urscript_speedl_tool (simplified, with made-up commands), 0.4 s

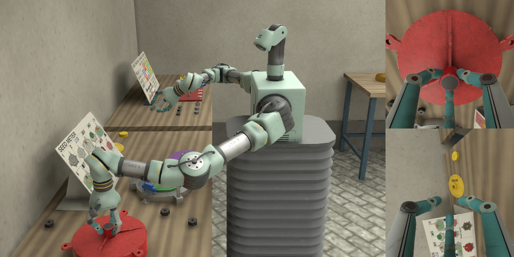R -206 608 1853, -78 58 26, 32 71 -63, 38, tips 0 -27 147, 23 14 146, -23 13 146. L -292 751 1052, 0 100 0, -94 0 -35, 32, tips 0 24 146, 20 -12 146, -22 -13 146. Base. Camera 844, -1 37 93, 100 3 0

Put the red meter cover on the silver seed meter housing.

right: speedl(in_tool([-0.001, 0.000, 0.001, 0.00, 0.00, 0.00]), a=5)
right: rq_move(188)
right: set_thumb([0.000, 0.000, 0.000])
right: set_index([0.000, 0.000, 0.000])
right: set_middle([0.000, 0.000, 0.000])
left: speedl(in_tool([-0.010, -0.017, -0.089, 0.00, 0.00, 0.02]), a=5)
left: rq_move(223)
left: set_thumb([0.000, 0.000, 0.000])
left: set_index([0.000, 0.000, 0.000])
left: set_middle([0.000, 0.000, 0.000])
set_base([0.000, 0.000, 0.000])
